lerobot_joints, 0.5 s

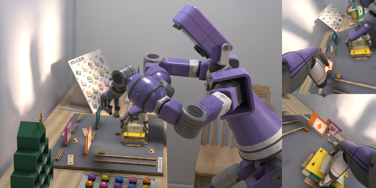R joints 125 10 -99 118 49 -96 106, 450 69 65, 6 -5 -100, 100 4 6, 87, tips 14 -5 124, 23 98 127, 6 96 126, -10 43 56. L joints 107 63 -53 98 99 -80 -21, 534 252 184, 0 1 -100, -58 82 1, 7, tips 18 -31 107, 18 -63 108, 7 -43 74, -10 -40 66. Torso joints 328. Base. Camera 365 1854 763, 4 -96 -28, -100 -5 6
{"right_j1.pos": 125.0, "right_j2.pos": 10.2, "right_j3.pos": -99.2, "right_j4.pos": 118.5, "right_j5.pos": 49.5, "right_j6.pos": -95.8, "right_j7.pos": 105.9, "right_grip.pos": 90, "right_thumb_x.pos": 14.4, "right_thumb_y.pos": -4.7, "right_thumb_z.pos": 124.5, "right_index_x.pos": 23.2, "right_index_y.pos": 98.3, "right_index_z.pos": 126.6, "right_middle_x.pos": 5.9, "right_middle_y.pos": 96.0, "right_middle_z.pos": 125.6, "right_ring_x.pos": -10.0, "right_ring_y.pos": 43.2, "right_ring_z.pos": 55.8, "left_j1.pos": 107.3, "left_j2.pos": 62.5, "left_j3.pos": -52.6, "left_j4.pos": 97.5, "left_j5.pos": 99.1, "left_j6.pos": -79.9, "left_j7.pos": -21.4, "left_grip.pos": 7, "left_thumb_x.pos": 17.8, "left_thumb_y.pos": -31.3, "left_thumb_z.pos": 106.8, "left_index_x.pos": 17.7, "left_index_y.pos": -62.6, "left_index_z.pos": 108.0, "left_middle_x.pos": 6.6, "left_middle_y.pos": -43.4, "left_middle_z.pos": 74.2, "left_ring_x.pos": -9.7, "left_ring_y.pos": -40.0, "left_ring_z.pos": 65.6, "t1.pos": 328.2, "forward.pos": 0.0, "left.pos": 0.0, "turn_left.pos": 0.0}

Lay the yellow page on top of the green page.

{"right_j1.pos": 124.0, "right_j2.pos": 12.0, "right_j3.pos": -99.0, "right_j4.pos": 119.6, "right_j5.pos": 47.8, "right_j6.pos": -94.0, "right_j7.pos": 106.9, "right_grip.pos": 75, "right_thumb_x.pos": 14.2, "right_thumb_y.pos": 4.1, "right_thumb_z.pos": 125.8, "right_index_x.pos": 23.2, "right_index_y.pos": 97.6, "right_index_z.pos": 127.2, "right_middle_x.pos": 5.9, "right_middle_y.pos": 89.4, "right_middle_z.pos": 125.3, "right_ring_x.pos": -10.0, "right_ring_y.pos": 43.2, "right_ring_z.pos": 55.8, "left_j1.pos": 107.3, "left_j2.pos": 62.5, "left_j3.pos": -52.7, "left_j4.pos": 97.6, "left_j5.pos": 99.1, "left_j6.pos": -79.9, "left_j7.pos": -21.3, "left_grip.pos": 7, "left_thumb_x.pos": 17.7, "left_thumb_y.pos": -31.4, "left_thumb_z.pos": 106.8, "left_index_x.pos": 17.6, "left_index_y.pos": -62.8, "left_index_z.pos": 107.4, "left_middle_x.pos": 6.5, "left_middle_y.pos": -43.5, "left_middle_z.pos": 74.4, "left_ring_x.pos": -9.8, "left_ring_y.pos": -40.3, "left_ring_z.pos": 65.3, "t1.pos": 328.2, "forward.pos": -0.1, "left.pos": 0.0, "turn_left.pos": 0.0}
